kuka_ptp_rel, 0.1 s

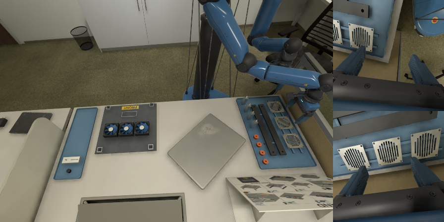R joints -28 37 67 0 -104 -38, 578 54 861, 0 0 -100, -92 39 0, 92. L joints -17 -9 131 0 -113 84, 372 125 863, 15 -5 -99, -91 38 -16, 94. Torso joints 647. Base. Camera 740 -700 1598, -53 19 -83, 42 91 -6

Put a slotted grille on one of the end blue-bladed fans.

R: PTP_REL {A1 0.14, A2 -0.45, A3 -1.87, A4 0.04, A5 2.32, A6 -0.38}
L: PTP_REL {A1 -0.07, A2 0.03, A3 -0.04, A4 -0.03, A5 0.00, A6 0.05}
